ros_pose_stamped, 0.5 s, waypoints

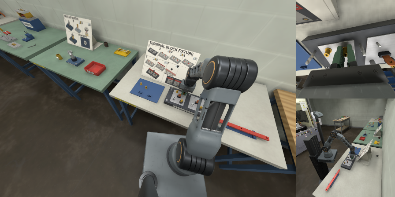R 500 -55 65, 0 0 -100, -34 -94 0, 12. Base. Camera 11 174 671, 55 6 -83, 10 -99 0
pose: {position: {x: 0.4995, y: -0.0553, z: 0.0649}, orientation: {x: 0.985, y: -0.171, z: 0.001, w: 0.000}}
gripper: {position: 0.0125}
base: {forward: 0.0000, left: 0.0000, turn_left: 0.000}

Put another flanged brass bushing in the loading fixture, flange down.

pose: {position: {x: 0.4992, y: -0.0553, z: 0.0564}, orientation: {x: 0.985, y: -0.171, z: 0.002, w: 0.000}}
gripper: {position: 0.0305}
